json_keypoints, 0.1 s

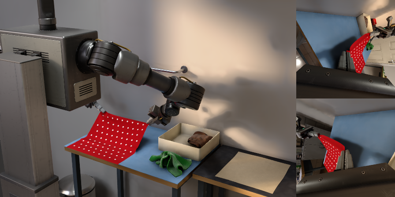R 569 -111 912, 17 76 -62, 52 -61 -60, 2. L 569 204 911, 12 -81 -58, -55 -54 64, 2. Base. Camera -900 -1088 1640, 79 53 -32, 55 -83 -1
{"right": {"points": [548.5, -202.2, 986.9, 563.7, -104.1, 918.7, 574.9, -117.3, 905.6]}, "left": {"points": [554.6, 300.8, 980.1, 563.5, 197.9, 918.0, 575.4, 209.6, 904.1]}, "base": [0.0, 0.0, 0.000]}

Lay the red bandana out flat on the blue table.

{"right": {"points": [588.3, -199.2, 972.7, 601.8, -104.3, 899.5, 611.8, -119.3, 885.5]}, "left": {"points": [593.4, 297.6, 966.1, 601.9, 197.3, 899.8, 612.8, 210.7, 884.9]}, "base": [0.1, 0.0, 0.000]}
